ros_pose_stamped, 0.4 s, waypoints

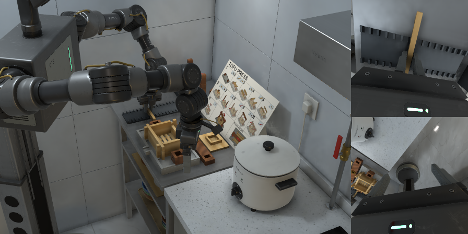R 616 -177 373, 0 0 -100, 0 -100 0, 110. L 285 567 28, -15 22 -97, 83 56 0, 16. Base. Camera 791 -1318 1316, -16 81 -56, 98 19 0
right_pose: {position: {x: 0.6165, y: -0.1768, z: 0.3730}, orientation: {x: -1.000, y: 0.000, z: 0.000, w: 0.000}}
right_gripper: {position: 0.1100}
left_pose: {position: {x: 0.2848, y: 0.5666, z: 0.0281}, orientation: {x: -0.464, y: -0.876, z: -0.062, w: 0.116}}
left_gripper: {position: 0.0160}
base: {forward: 0.0000, left: 0.0000, turn_left: 0.000}

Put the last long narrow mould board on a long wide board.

right_pose: {position: {x: 0.6164, y: -0.1769, z: 0.3731}, orientation: {x: -1.000, y: 0.000, z: 0.000, w: 0.000}}
left_pose: {position: {x: 0.2852, y: 0.5670, z: 0.0224}, orientation: {x: -0.464, y: -0.876, z: -0.062, w: 0.116}}
left_gripper: {position: 0.0000}
